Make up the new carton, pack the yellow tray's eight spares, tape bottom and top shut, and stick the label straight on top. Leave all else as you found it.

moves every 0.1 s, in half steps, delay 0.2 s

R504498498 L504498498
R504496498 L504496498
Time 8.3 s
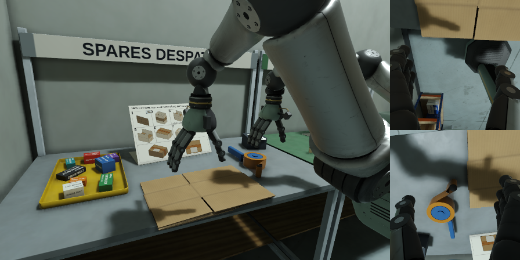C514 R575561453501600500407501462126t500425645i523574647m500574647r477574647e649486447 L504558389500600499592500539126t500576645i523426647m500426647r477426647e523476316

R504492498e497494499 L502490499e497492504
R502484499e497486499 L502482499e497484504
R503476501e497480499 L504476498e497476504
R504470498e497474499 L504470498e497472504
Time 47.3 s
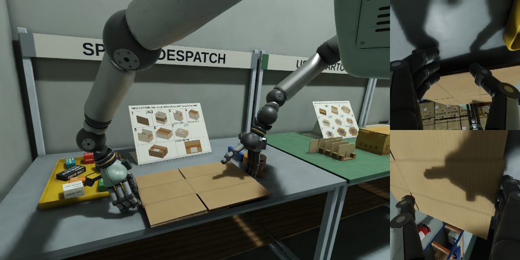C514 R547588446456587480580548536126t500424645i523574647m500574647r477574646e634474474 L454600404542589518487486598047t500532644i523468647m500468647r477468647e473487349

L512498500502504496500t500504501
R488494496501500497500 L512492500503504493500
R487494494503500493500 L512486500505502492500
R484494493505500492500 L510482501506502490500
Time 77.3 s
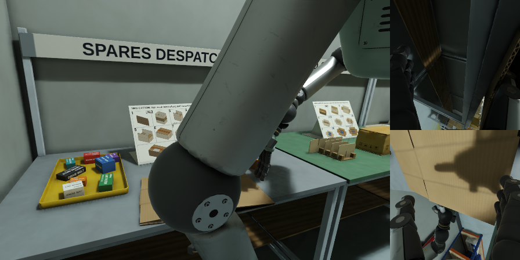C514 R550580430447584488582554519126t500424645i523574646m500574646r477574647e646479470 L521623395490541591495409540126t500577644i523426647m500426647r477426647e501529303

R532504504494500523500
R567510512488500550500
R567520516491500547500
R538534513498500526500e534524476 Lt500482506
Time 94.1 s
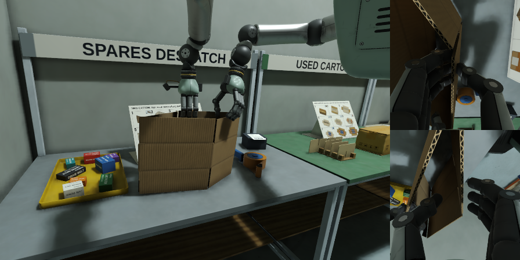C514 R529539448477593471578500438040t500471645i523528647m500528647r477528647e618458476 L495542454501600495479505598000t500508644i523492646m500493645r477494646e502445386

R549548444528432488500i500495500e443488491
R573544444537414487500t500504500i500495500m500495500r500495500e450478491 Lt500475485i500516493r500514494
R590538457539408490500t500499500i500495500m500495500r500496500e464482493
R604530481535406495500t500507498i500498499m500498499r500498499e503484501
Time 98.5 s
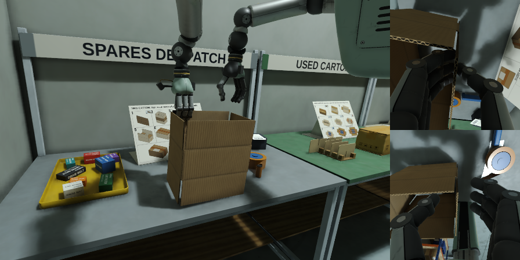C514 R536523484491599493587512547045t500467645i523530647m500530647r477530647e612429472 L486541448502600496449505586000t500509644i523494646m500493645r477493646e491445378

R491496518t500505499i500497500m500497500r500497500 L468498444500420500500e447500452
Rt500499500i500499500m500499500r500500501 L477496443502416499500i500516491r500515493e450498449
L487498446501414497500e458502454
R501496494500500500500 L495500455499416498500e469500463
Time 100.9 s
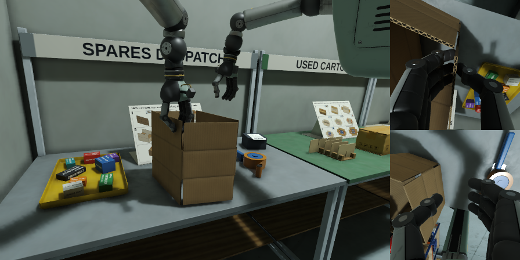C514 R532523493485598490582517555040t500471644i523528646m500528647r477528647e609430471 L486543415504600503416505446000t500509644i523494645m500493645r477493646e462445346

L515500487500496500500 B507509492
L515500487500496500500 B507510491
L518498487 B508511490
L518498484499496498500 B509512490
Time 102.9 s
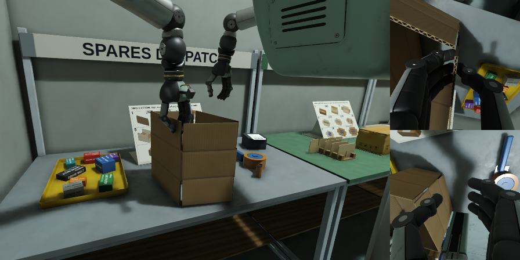C514 R526523499484598492589517543040t500471644i523528646m500528647r477528647e600430466 L486543414505600503416505446000t500509644i523494645m500493645r477494646e435447361

B500501500
hold
hold
hold
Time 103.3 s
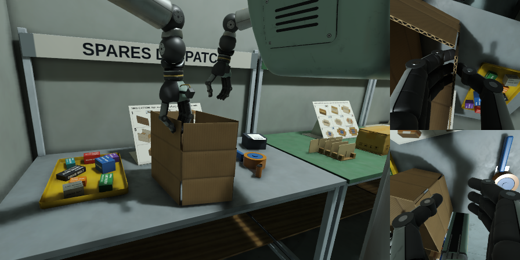C514 R526523499484598493589517542040t500471644i523528646m500528647r477528647e600430466 L486543414504600503416505446000t500509644i523494645m500493645r477494646e435447362

L500500497
hold
hold
R496498490
R470500460500498500500
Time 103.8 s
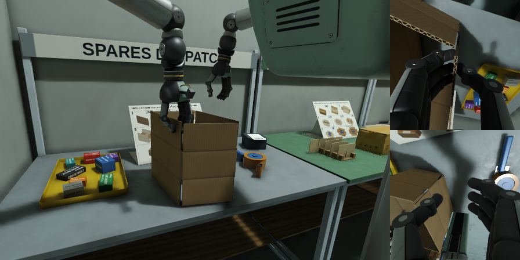C514 R526523499484598493589517542040t500471644i523528646m500528647r477528647e599430466 L486543414505600503416505446000t500509644i523494645m500493645r477494646e435447362

R444502426500494500500
R432502410500494500500
R429500407500494500500
R430500409500494500500
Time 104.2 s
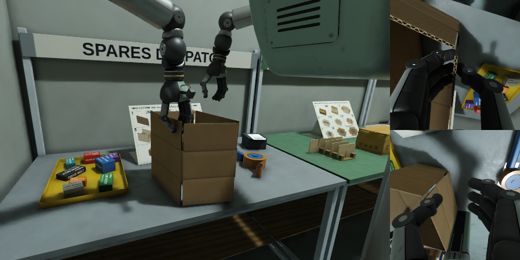C514 R516524486484598492588517545040t500471644i523528646m500528647r477528647e594431466 L486543414504600503416505446000t500509644i523494645m500493645r477494646e435447362

R433502412500494500500
R432504410500494500500
R432504413500494500500
R440512422499494501500
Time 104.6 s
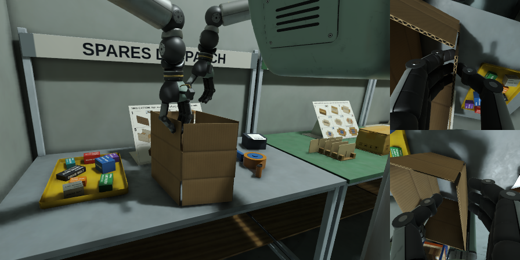C514 R500524467485599492585517549040t500471644i523528646m500528647r477528647e582431463 L486543414504600503416505446000t500509644i523494645m500493645r477494646e435447362

R451530436499494501500
R471562464
R489582494
R496562528
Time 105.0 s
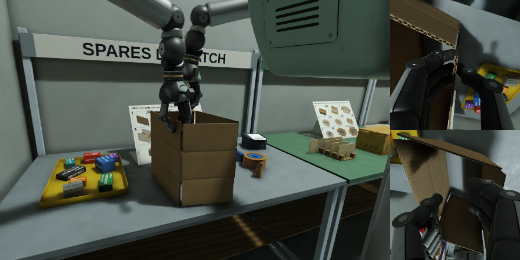C514 R489532454486599491583517552040t500471644i523528646m500528647r477528647e570436460 L486543414505600503416505446000t500509644i523494645m500493645r477494646e435447362

R491524552
R486502558501500501500
R483498552
R479498547 Li500515493
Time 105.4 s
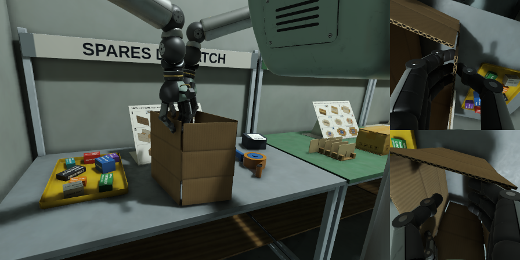C514 R486540463485598490583517552040t500471644i523528646m500528647r477528647e566442459 L486543414504600503416505446000t500509644i523494645m500493645r477494646e435447362

R480498540
R494492514
R510482488
R513462485
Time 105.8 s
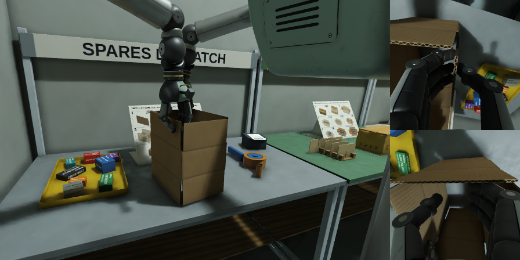C514 R482540471485598490583517552040t500471644i523528646m500528647r477528647e562442457 L486543414505600503416505446000t500509644i523493646m500493645r477494646e435447362

R509446492
R504440496
R502444496
R503464497
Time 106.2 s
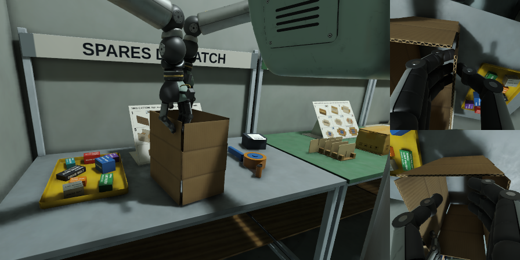C514 R484530469485598491583518552040t500471644i523528646m500528647r477528647e565436458 L486543414505600503416505446000t500509644i523493646m500493645r477494646e435447362

R501486499
hold
hold
hold
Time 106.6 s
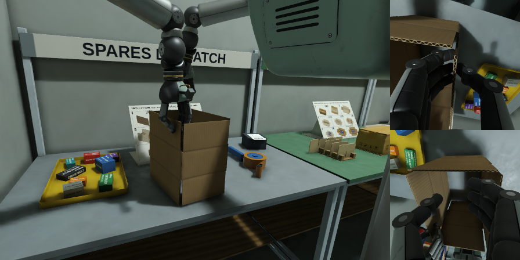C514 R484526469485598491583517552040t500471644i523528646m500528647r477528647e565434457 L486543414505600502416505446000t500509644i523493646m500493645r477494646e435447362

hold
R506498497
R506496497
hold
R504498499
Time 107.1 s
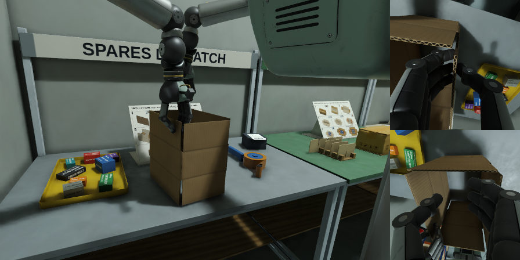C514 R484525469485598491583517552040t500471644i523528646m500528647r477528647e566434457 L486543414505600503416505446000t500509644i523493646m500493645r477494646e435447362

hold
hold
Lt500487494i500508497m500506498r500508497
Lt500499500i500501500m500501500r500501500
Lt500501500i500499500m500499500r500499500
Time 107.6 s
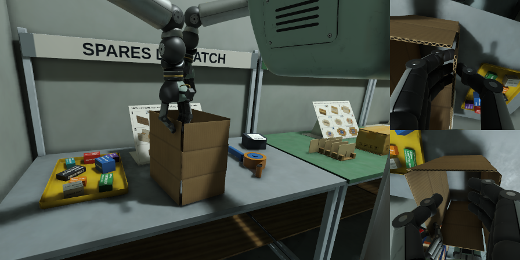C514 R484525469485598491583517552040t500471644i523528646m500528647r477528647e566434457 L486543414505600503416505446000t500509644i523493646m500493645r477494646e435447362

hold
Lt500500499i500499499m500499499r500499499
Lt500500499
Lt500504500i500495500m500495500r500495500
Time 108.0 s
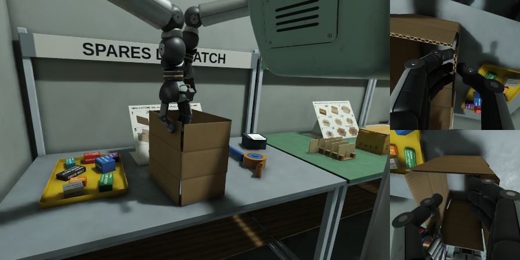C514 R484525469485598491583517552040t500471644i523528646m500528647r477528647e566434457 L486543414505600502416505446002t500511645i523491646m500491646r477492646e435447362

Lt500510500i500491500m500491501r500490501
Lt500512500i500489500m500489501r500488501
Lt500509500m500492501
hold
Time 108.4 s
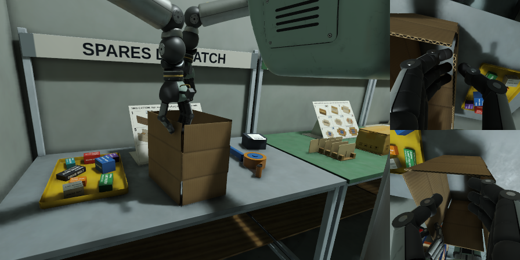C514 R484525469485598491583517552040t500471644i523528646m500528647r477528647e566434457 L486543414505600502416505446016t500518645i523484646m500484646r477484647e435447362

Lt500502500
L501472499m500499500e501472499
L503428497m500499500e509420495
L509410489e512406489
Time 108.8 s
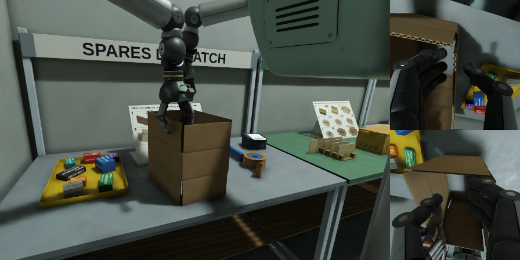C514 R484525469485598491583517552040t500471644i523528646m500528647r477528647e566434457 L486541414505600502416505446025t500523645i523479646m500480646r477479647e435444362

L521428472e508436485
R494498503499500501500 L536462463502500496500t500497500i500502501m500503500r500504500
R476498512497498506500 L549484465506500492500t500493500i500506501m500507500r500505500
R453498523494498511500 L562498475510498485500t500490500i500509500m500510500r500505500
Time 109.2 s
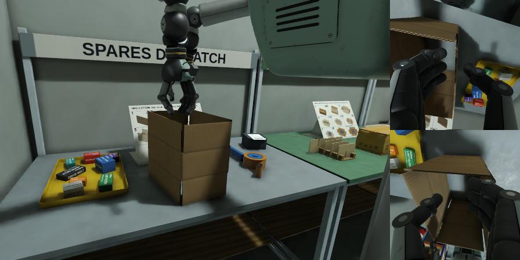C514 R484525469485598490583518552040t500471644i523528646m500528647r477528647e565434457 L490526409505600503416506446025t500522645i523479646m500480646r477480647e436430358

R434498535490496515500 L575510487516498476500t500495500i500506500m500505500r500505500
R425498543488496517500 L584514493519498471500t500495500i500506500m500505500r500505500
R421500542488498519500e413550442 L587516493519498471500t500499500i500501500m500501500r500501500
R438494531492498515500e429542446 L568510493513498476500t500493498i500504499m500504499r500503499
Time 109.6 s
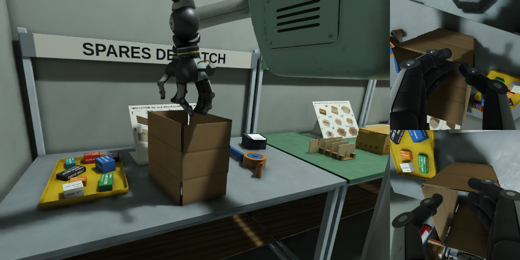C514 R470525477476595483580530552040t500471644i523528646m500528647r477528647e554440451 L506527406521597514419525447010t500515645i523487647m500487647r477486647e433437355

R474492513e464522473 L534504495507500487500t500499500i500502500m500501500r500502500
R500494503501500504500e489514494 Lt500497499i500503499m500502499r500502499
Re500508497 L506498500t500492496i500505498m500505498r500505498
Lt500501500i500501500m500499500r500501500
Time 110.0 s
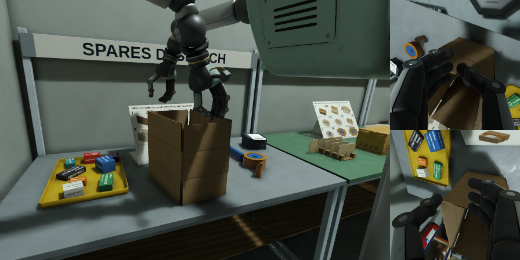C514 R461524481469593479577537552040t500471644i523528646m500528647r477528647e545445445 L515529405531593521423538448005t500512644i523490647m500490646r477488646e431442354

R506500497 Lt500497499i500502500m500501500r500502500
Lt500495498i500503499m500503499r500503499
L503500500t500493497
Lt500504502i500497501m500498501r500499501
